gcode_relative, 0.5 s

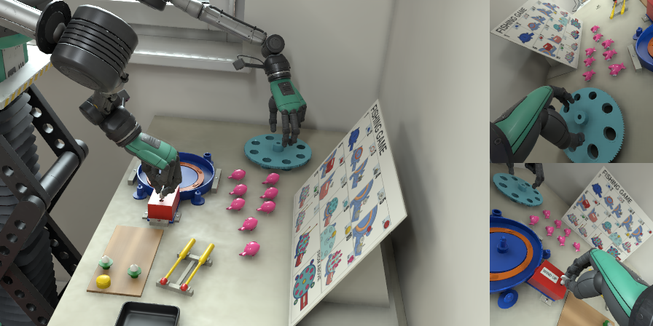R 314 1 858, 5 0 -100, 99 11 5, 0, tips 15 40 124, 22 54 125, 7 53 125, -10 42 56, -22 42 51. L 535 334 840, 1 0 -100, -54 84 0, 63, tips 15 -8 124, 24 -86 125, 7 -86 125, -10 -40 66, -21 -39 59. Base. Camera 597 -1025 1549, -9 86 -51, 99 14 5

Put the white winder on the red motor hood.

T1 G91 G1 X-2.2 Y-3.2 Z-1.0
T2 G91 G1 X0.0 Y0.0 Z0.0 A0.0 B0.0 C0.0 S63.3
